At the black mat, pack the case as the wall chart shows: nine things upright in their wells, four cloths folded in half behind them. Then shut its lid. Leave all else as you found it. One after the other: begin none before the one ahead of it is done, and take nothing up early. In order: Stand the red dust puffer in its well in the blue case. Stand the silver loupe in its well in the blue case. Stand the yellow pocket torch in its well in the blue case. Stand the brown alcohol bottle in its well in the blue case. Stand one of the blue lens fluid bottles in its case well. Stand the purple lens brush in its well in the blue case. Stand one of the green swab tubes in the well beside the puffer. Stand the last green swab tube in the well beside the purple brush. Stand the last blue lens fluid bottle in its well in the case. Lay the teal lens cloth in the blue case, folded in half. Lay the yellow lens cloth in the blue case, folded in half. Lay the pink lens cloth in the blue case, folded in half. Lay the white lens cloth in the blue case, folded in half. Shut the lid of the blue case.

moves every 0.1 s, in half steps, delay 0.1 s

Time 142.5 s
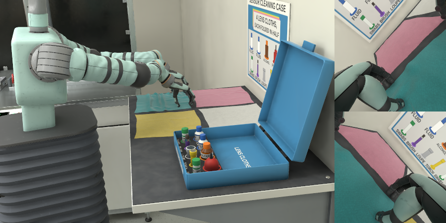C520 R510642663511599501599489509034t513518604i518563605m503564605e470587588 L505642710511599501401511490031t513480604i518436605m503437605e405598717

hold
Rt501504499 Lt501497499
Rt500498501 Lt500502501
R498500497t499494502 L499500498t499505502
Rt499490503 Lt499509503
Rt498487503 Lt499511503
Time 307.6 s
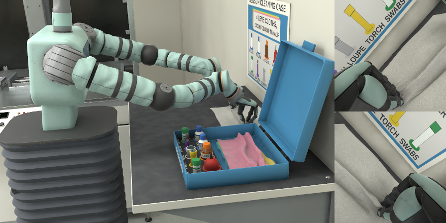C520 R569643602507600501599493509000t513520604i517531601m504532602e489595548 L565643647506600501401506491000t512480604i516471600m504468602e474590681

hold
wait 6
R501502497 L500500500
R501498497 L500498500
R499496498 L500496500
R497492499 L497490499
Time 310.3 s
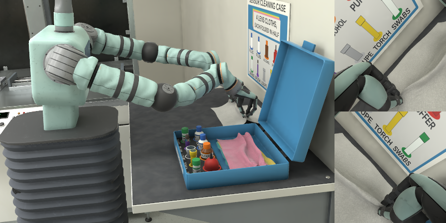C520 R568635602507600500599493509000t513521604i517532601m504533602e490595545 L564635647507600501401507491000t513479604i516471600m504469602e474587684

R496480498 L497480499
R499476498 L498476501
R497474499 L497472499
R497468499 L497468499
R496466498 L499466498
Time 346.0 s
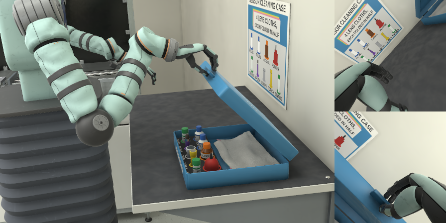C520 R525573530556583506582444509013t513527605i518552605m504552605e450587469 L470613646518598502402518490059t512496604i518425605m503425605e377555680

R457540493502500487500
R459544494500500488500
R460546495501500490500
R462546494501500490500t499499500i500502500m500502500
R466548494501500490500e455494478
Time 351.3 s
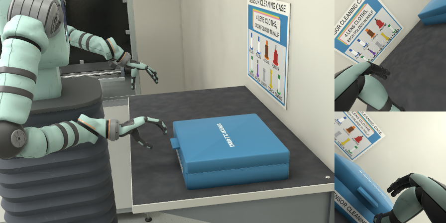C520 R484618520569572508571430508052t513507605i518572606m503572605e405583451 L469613646518598502402518490080t512510603i518411604m504411606e377555680

R476472479501500509500t500497500i500502500m500502500
R480476482500500507500t500492500i500507500m500507500
R486480485499500505500t500497500i500502500m500502500
R492486491500500504500t500493500i500507500m500508500
R496492493t500490499i500508499m500511500
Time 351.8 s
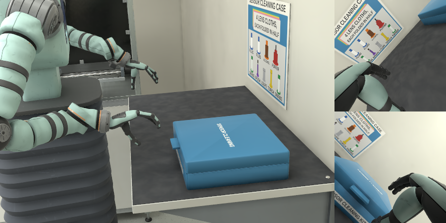C520 R478612515564577507576436509065t513500605i518578606m503578605e400576445 L469613646518598502402518490080t512510603i518411604m504411606e377555680

Rt500490499i500509499m500511500
Ri500507499
Rt500497499
hold
R500498500
hold
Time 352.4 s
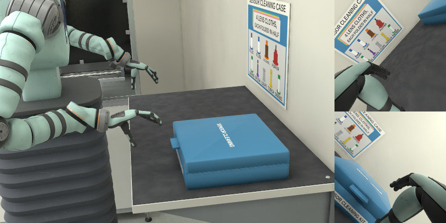C520 R478611515563577508576436508081t513490603i518587605m503589605e400575444 L469613646518598502402518490080t512510603i518411604m504411606e377555680

R503500501
Re509502499 L501498502
hold
R502498499 L502498499
hold
hold
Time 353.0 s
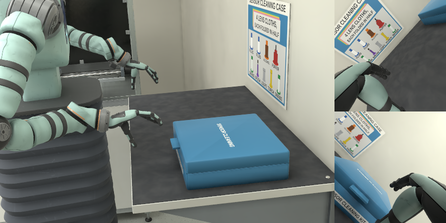C520 R478612515563577508576436508081t513489603i518587605m503589605e401576444 L469613646518598502402518490080t512510603i518411604m504411606e377555680

hold
hold
hold
hold
hold
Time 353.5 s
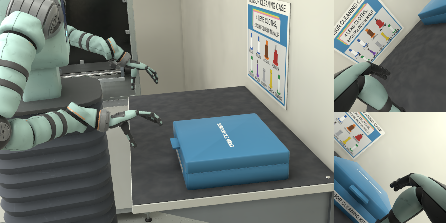C520 R478612515563577508576436508081t513489603i518588605m503589605e401576444 L469613646518598502402518490080t512510603i518411604m504411606e377555680

hold
hold
hold
hold
hold
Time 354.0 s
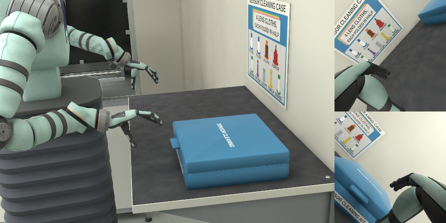C520 R478612515563577508576436508081t513489603i518588605m503589605e401576444 L469613646518598502402518490080t512510603i518411604m504411606e377555680

done
